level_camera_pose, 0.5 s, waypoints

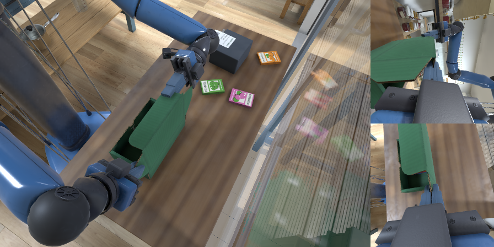R -99 524 166, 28 79 54, 88 1 -48, 6. L -31 497 360, -48 0 -88, -28 -95 15, 2. Base. Camera 668, 2 88 48, 100 -3 0
R475631291528579554588501452006 L492624340452500412472405515002 B500500500

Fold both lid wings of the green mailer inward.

R475631291528579554588501452000 L493626339452500412453416526000
